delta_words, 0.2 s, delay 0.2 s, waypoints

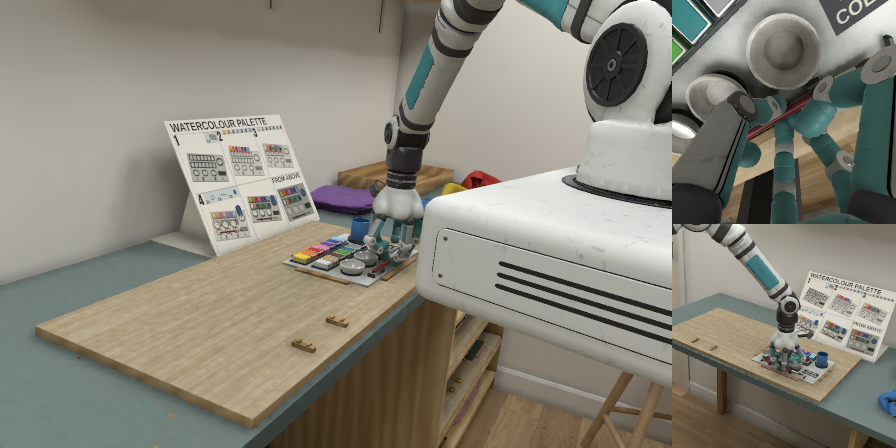R 146 369 1109, 0 100 0, 88 0 -48, 6, tips 0 -11 147, 26 -8 108, 7 9 147, -6 9 147, -26 -8 109. Base. Camera 406, 2 27 96, 100 -9 0

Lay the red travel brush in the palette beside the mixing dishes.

R up 1 tipaway 0 open 15t500491499i500500500m503505500r497505500l500500500 B500501500
